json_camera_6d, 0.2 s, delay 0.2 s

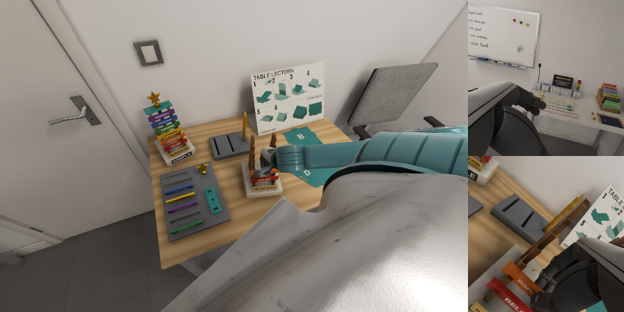R 119 51 681, 1 63 78, -14 -77 63, 4, tips 15 36 124, 21 55 125, 5 55 125. L -593 193 16, -61 5 79, 63 -57 52, 96, tips 15 12 123, 21 -106 124, 4 -106 125. Base. Head -42 51. Camera 1479, 0 -63 -77
{"right": {"position": [0.119, 0.051, 0.681], "rotation": [-0.991, 0.114, -0.077, -0.137, -0.768, 0.625], "gripper": 0.004, "thumb": [0.015, 0.036, 0.124], "index": [0.021, 0.055, 0.125], "middle": [0.005, 0.055, 0.125]}, "left": {"position": [-0.593, 0.193, 0.016], "rotation": [-0.478, -0.819, -0.318, 0.634, -0.572, 0.520], "gripper": 0.096, "thumb": [0.015, 0.012, 0.123], "index": [0.021, -0.106, 0.124], "middle": [0.004, -0.106, 0.125]}, "base": [0.000, 0.000, 0.000], "head": [-0.729, 0.887]}

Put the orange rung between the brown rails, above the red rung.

{"right": {"position": [0.119, 0.056, 0.686], "rotation": [-0.991, 0.113, -0.077, -0.137, -0.769, 0.624], "gripper": 0.000, "thumb": [0.016, 0.045, 0.121], "index": [0.021, 0.050, 0.123], "middle": [0.005, 0.051, 0.123]}, "left": {"position": [-0.593, 0.193, 0.016], "rotation": [-0.478, -0.819, -0.318, 0.634, -0.572, 0.520], "gripper": 0.096, "thumb": [0.015, 0.012, 0.123], "index": [0.021, -0.106, 0.124], "middle": [0.004, -0.106, 0.125]}, "base": [0.000, 0.000, 0.000], "head": [-0.729, 0.887]}
